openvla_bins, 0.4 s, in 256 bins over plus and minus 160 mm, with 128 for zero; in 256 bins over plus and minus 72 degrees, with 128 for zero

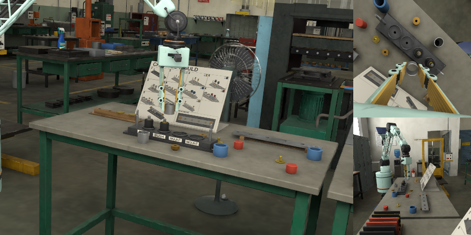R -29 -52 1733, -7 97 23, -99 -4 -14, 42. Base. Camera 481, 8 -97 -23

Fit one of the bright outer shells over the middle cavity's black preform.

123 126 107 133 80 117 49 128 128 128
